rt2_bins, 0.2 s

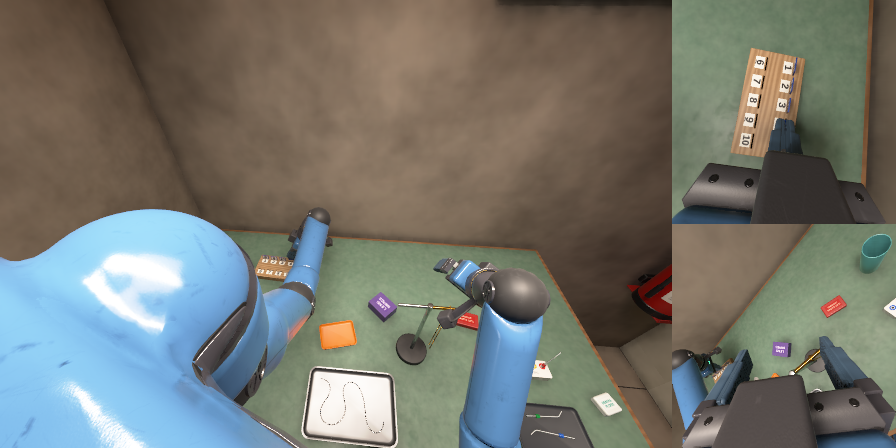R 535 92 340, 53 36 -77, 11 -93 -36, 94. L 467 623 72, -27 42 -87, 83 55 0, 1. Base. Camera 92 56 846, 54 49 -68, 67 -74 0

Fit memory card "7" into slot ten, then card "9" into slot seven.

0 128 128 128 128 128 128 0 121 109 132 128 128 128 255 128 128 128
